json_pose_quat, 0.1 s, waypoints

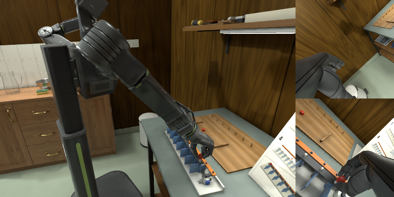R 222 -564 887, 0 -3 -100, 92 -40 1, 10, tips 13 26 104, 19 48 106, 5 48 105, -8 34 53, -18 33 48. L 291 359 1231, 0 0 -100, -90 43 0, 81, tips 13 10 103, 18 -89 104, 3 -90 105, -11 -90 102, -24 -88 86. Camera -208 -868 1310, 52 77 -36, 82 -58 -4
{"right": {"position": [0.222, -0.564, 0.887], "rotation": [0.011, 0.836, 0.549, -0.006], "gripper": 0.010, "thumb": [0.013, 0.026, 0.104], "index": [0.019, 0.048, 0.106], "middle": [0.005, 0.048, 0.105], "ring": [-0.008, 0.034, 0.053], "little": [-0.018, 0.033, 0.048]}, "left": {"position": [0.291, 0.359, 1.231], "rotation": [0.002, 0.535, -0.845, 0.001], "gripper": 0.081, "thumb": [0.013, 0.010, 0.103], "index": [0.018, -0.089, 0.104], "middle": [0.003, -0.090, 0.105], "ring": [-0.011, -0.090, 0.102], "little": [-0.024, -0.088, 0.086]}}

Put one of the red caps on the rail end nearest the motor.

{"right": {"position": [0.222, -0.563, 0.885], "rotation": [0.020, 0.835, 0.549, -0.011], "gripper": 0.006, "thumb": [0.013, 0.028, 0.104], "index": [0.019, 0.047, 0.105], "middle": [0.005, 0.047, 0.105], "ring": [-0.008, 0.034, 0.054]}, "left": {"rotation": [0.003, 0.535, -0.845, 0.001]}}
